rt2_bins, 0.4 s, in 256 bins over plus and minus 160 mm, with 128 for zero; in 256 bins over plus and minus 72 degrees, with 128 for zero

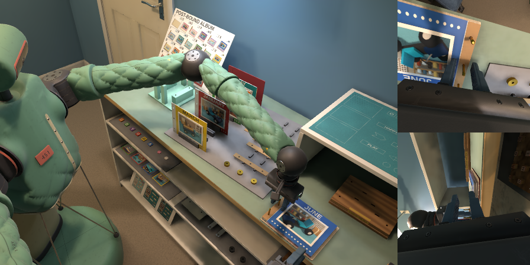R 1023 -181 856, 58 82 0, 13 -9 -99, 22. L 960 -4 846, 0 0 -100, -82 58 0, 31. Base. Camera 822 -704 1758, -14 73 -67, 98 20 1

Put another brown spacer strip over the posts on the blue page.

0 127 128 130 128 128 128 204 127 128 139 128 128 128 183 128 128 128
